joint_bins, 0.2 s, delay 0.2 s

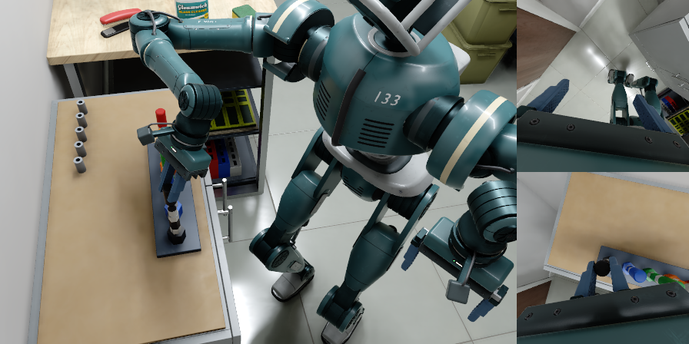R joints 88 49 -79 124 -111 93 78, 455 -176 199, 43 -4 -90, -9 -100 0, 23. L joints -2 111 23 129 -61 92 -136, 298 320 277, 0 0 -100, 0 -100 0, 110. Torso joints 373. Base. Camera 751 322 939, -48 -43 -77, -70 71 4

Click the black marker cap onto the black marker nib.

121 128 122 128 118 121 130 0 127 128 128 128 127 127 128 255 129 128 128 128
